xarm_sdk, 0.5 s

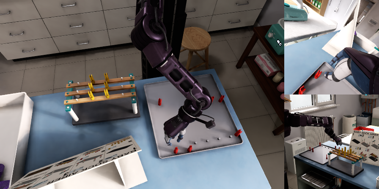R 586 -327 88, 24 -4 -97, -4 -100 3, 13, tips 12 21 105, 13 57 105, 5 37 62, -8 34 55, -18 33 50. Base. Camera 768 -520 809, -50 20 -84, 42 91 -3
arm.set_servo_cartesian([586.1, -327.0, 88.5, 178.0, -13.7, -2.0])
arm.set_gripper_position(132)
arm.move_thumb(12.3, 21.5, 104.6)
arm.move_index(12.8, 56.7, 105.3)
arm.move_middle(5.1, 36.5, 62.3)
arm.move_ring(-8.1, 34.0, 55.0)
arm.move_little(-18.0, 33.1, 49.7)
base.move(0.0, 0.0, 0.0)

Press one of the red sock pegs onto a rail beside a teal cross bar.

arm.set_servo_cartesian([603.1, -320.2, 68.9, 177.5, -15.0, -5.5])
arm.move_thumb(12.4, 21.5, 104.2)
arm.move_index(12.5, 56.8, 105.3)
arm.move_middle(4.7, 37.0, 61.8)
arm.move_ring(-8.2, 33.9, 55.0)
arm.move_little(-17.5, 33.1, 49.0)
